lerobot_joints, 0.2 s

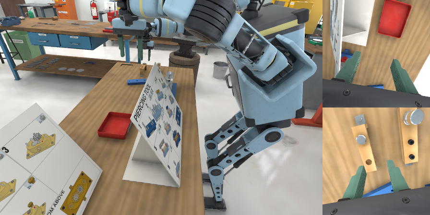R joints 111 41 -86 68 -92 91 -64, 614 -335 954, 0 1 -100, -100 0 0, 40. L joints 147 31 -110 75 -62 96 -49, 560 220 1161, -1 0 -100, 100 1 -1, 57. Torso joints 433. Base. Camera 372 885 1380, 7 -83 -56, -99 -12 5
{"right_j1.pos": 111.0, "right_j2.pos": 40.9, "right_j3.pos": -86.1, "right_j4.pos": 67.5, "right_j5.pos": -92.2, "right_j6.pos": 91.1, "right_j7.pos": -63.6, "right_grip.pos": 36, "left_j1.pos": 146.8, "left_j2.pos": 30.7, "left_j3.pos": -109.8, "left_j4.pos": 74.7, "left_j5.pos": -62.1, "left_j6.pos": 96.2, "left_j7.pos": -49.1, "left_grip.pos": 52, "t1.pos": 433.5, "forward.pos": 0.0, "left.pos": 0.0, "turn_left.pos": 0.0}

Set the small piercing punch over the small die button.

{"right_j1.pos": 111.0, "right_j2.pos": 39.0, "right_j3.pos": -86.2, "right_j4.pos": 59.2, "right_j5.pos": -93.1, "right_j6.pos": 90.5, "right_j7.pos": -70.0, "right_grip.pos": 36, "left_j1.pos": 146.8, "left_j2.pos": 30.8, "left_j3.pos": -109.8, "left_j4.pos": 74.8, "left_j5.pos": -62.1, "left_j6.pos": 96.2, "left_j7.pos": -49.2, "left_grip.pos": 52, "t1.pos": 433.5, "forward.pos": 0.0, "left.pos": -0.1, "turn_left.pos": 0.0}
